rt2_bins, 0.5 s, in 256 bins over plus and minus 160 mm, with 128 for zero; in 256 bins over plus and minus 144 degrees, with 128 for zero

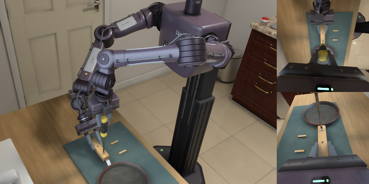R 565 91 55, -8 73 -68, 99 11 0, 30. L 558 150 246, 0 -1 -100, -100 0 0, 29. Base. Camera 925 927 1042, -45 -67 -60, -86 51 7

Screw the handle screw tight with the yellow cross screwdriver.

0 128 128 128 128 128 128 255 129 129 128 128 128 183 254 128 128 128
